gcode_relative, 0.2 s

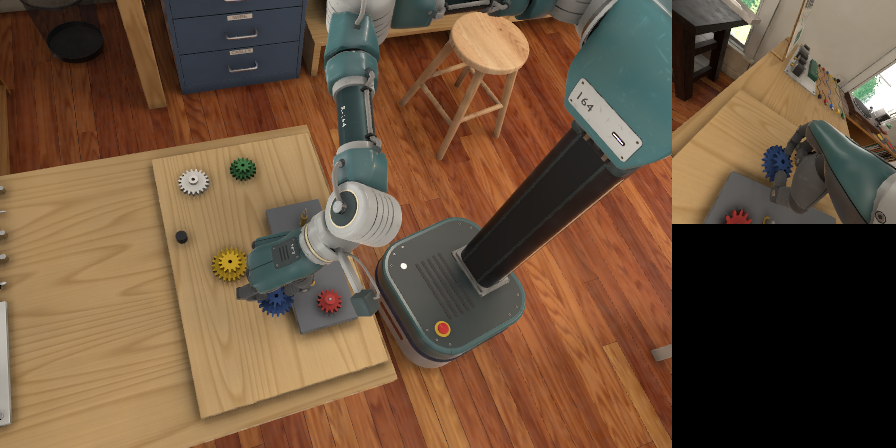R 640 0 64, 0 0 -100, 96 -26 1, 14, tips 17 26 107, 17 66 108, 6 45 64, -10 42 57, -22 41 52. Base. Camera 761 212 771, -33 -35 -88, -87 47 14

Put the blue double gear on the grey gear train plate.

G91 G1 X-30.2 Y-4.5 Z3.5 A-0.1 B-0.1 C1.8 S0.0
M100 (thumb) 0.3 2.1 -1.4
M100 (index) 0.0 -2.1 -0.7
M100 (middle) 0.0 0.0 -0.9
M100 (ring) 0.2 1.0 -0.9
M100 (little) -0.4 1.0 -1.0
